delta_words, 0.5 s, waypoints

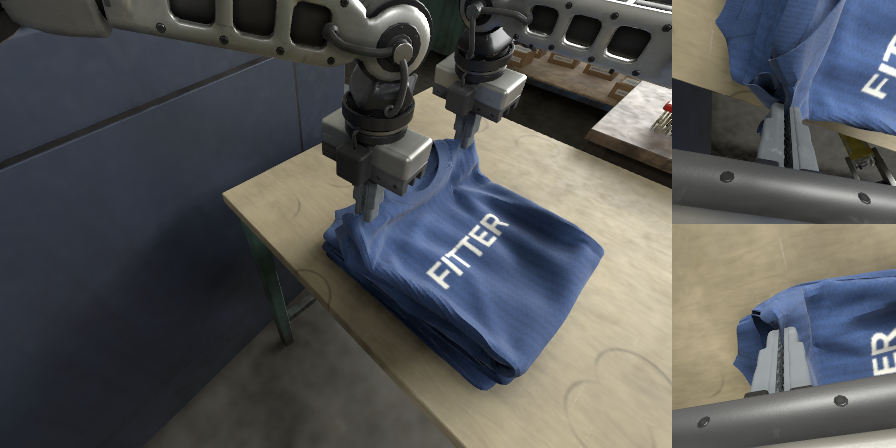R 212 302 455, 16 98 13, 65 0 -76, 3. L 40 301 290, 0 100 0, 76 0 -65, 3. Base. Head 0 49. Camera 1256, 0 75 66, 100 0 0

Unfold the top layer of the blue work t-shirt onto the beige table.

R right 5 up 7 near 5 tipaway 0 close 2 L right 4 up 7 near 5 tipaway 0 close 1 B500500500
